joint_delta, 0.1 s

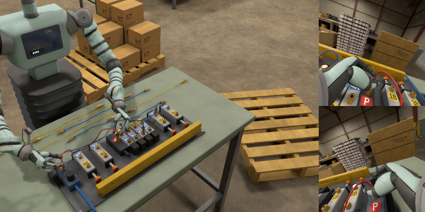R joints 23 20 5 81 79 -55 40, 590 -222 110, 27 86 -43, 95 -30 0, 10, tips 13 23 105, 12 56 105, 5 37 63. L joints 32 18 -29 85 22 -37 103, 604 43 115, 38 -82 -43, -90 -43 0, 5, tips 13 -26 104, 13 -51 105, 5 -37 62. Torso joints 351. Base. Camera 1430 -464 1036, -58 52 -63, 66 75 2

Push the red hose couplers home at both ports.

Rt500500500i500500500m500500500 L501500500499501500500495t500496500i500505500m500500499
